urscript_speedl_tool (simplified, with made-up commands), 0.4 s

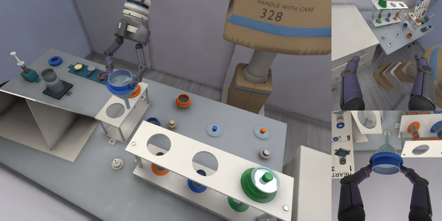R -123 365 382, -30 79 -54, 88 0 -48, 58, tips 0 -39 146, 0 36 147. L 711 330 412, -76 61 -20, -50 -36 79, 126, tips 0 75 146, 0 -74 147. Base. Camera 688, -1 80 59, 100 2 0

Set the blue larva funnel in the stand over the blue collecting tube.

right: speedl(in_tool([-0.081, 0.219, -0.041, -0.17, 0.00, -0.24]), a=5)
right: rq_move(167)
right: set_thumb([0.000, 0.000, 0.000])
right: set_index([0.000, 0.000, 0.000])
left: speedl(in_tool([-0.001, -0.001, -0.001, 0.00, 0.00, 0.00]), a=5)
left: rq_move(0)
left: set_thumb([0.000, 0.000, 0.000])
left: set_index([0.000, 0.000, 0.000])
set_base([0.000, 0.000, 0.000])
